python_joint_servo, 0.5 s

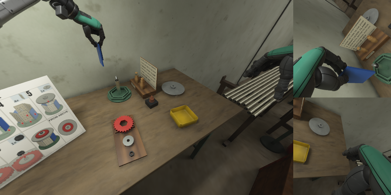R joints 141 94 -107 124 85 -84 31, 410 -356 306, 0 0 -100, 100 0 0, 96, tips 15 -12 123, 21 106 124, 4 106 125, -13 107 122, -28 104 102. L joints 111 31 -86 43 108 -70 -56, 696 239 343, 30 15 -94, -48 88 -1, 1, tips 15 -39 125, 25 -56 126, 6 -55 126, -10 -42 56, -22 -42 51. Torso joints 282. Base. Head 0 36. Camera 125 0 495, 76 0 -66, 0 -100 0
right.servo_j([2.462, 1.633, -1.866, 2.171, 1.487, -1.465, 0.544])
right.gripper.move(0.096)
right.move_thumb(0.015, -0.012, 0.123)
right.move_index(0.021, 0.106, 0.124)
right.move_middle(0.004, 0.106, 0.125)
right.move_ring(-0.013, 0.107, 0.122)
right.move_little(-0.028, 0.104, 0.102)
left.servo_j([1.931, 0.538, -1.492, 0.743, 1.883, -1.230, -0.973])
left.gripper.move(0.001)
left.move_thumb(0.015, -0.039, 0.125)
left.move_index(0.025, -0.056, 0.126)
left.move_middle(0.006, -0.055, 0.126)
left.move_ring(-0.010, -0.042, 0.056)
left.move_little(-0.022, -0.042, 0.051)
torso.move(0.282)
base.move(0.000, 0.000, 0.000)
head.move(-0.001, 0.629)

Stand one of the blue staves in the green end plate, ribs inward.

right.servo_j([2.462, 1.633, -1.866, 2.171, 1.486, -1.465, 0.545])
left.servo_j([1.707, 0.679, -1.494, 0.957, 1.894, -1.016, -1.018])
left.gripper.move(0.000)
left.move_thumb(0.017, -0.053, 0.120)
left.move_index(0.023, -0.049, 0.124)
left.move_middle(0.005, -0.047, 0.122)
left.move_ring(-0.010, -0.043, 0.056)
left.move_little(-0.021, -0.041, 0.051)
